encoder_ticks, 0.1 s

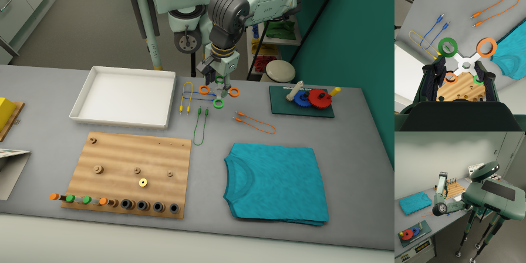R joints -74 107 53 129 52 105 3, 509 15 234, 0 0 -100, 94 35 0, 63. Torso joints 619. Base. Camera 875 -183 720, -42 14 -90, 33 95 0
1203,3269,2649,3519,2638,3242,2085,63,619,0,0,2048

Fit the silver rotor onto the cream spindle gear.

1069,3269,2669,3497,2660,3246,2246,54,621,0,0,2048
